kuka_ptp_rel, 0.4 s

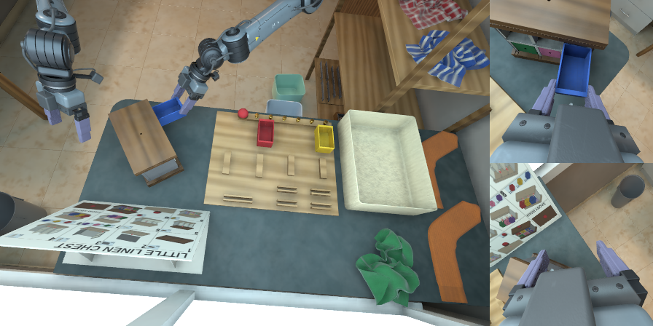R joints -21 26 -5 125 18 -84 40, 385 -375 220, 36 -31 -88, -65 -76 0, 94. L joints 6 24 -64 104 -21 -41 20, 269 -88 113, 21 -61 -77, -95 -33 0, 57. Torso joints 579. Base. Camera 792 -10 796, -36 14 -92, 20 98 7

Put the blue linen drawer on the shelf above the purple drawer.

R: PTP_REL {A1 -0.03, A2 -0.02, A3 0.05, A4 0.01, A5 0.00, A6 0.01, A7 -0.04}
L: PTP_REL {A1 1.03, A2 -2.55, A3 -0.27, A4 -2.20, A5 -0.58, A6 -0.46, A7 -0.18}
L: GRIP(54.7)
